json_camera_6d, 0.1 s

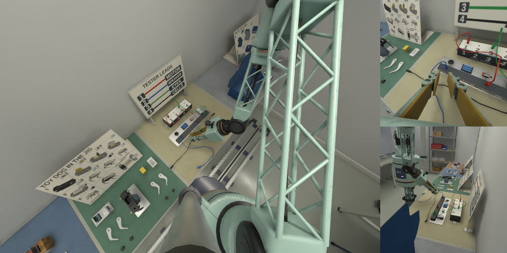R 16 67 864, -65 25 71, 33 -75 57, 28. Base. Head 42 66. Camera 940, 0 -40 -91
{"arm": {"position": [0.016, 0.067, 0.864], "rotation": [-0.679, -0.608, -0.411, 0.332, -0.754, 0.567], "gripper": 0.028}, "base": [0.000, 0.000, 0.000], "head": [0.733, 1.154]}

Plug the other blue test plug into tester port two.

{"arm": {"position": [0.025, 0.073, 0.857], "rotation": [-0.624, -0.717, -0.312, 0.419, -0.643, 0.641], "gripper": 0.028}, "base": [0.000, 0.000, 0.000], "head": [0.730, 1.151]}
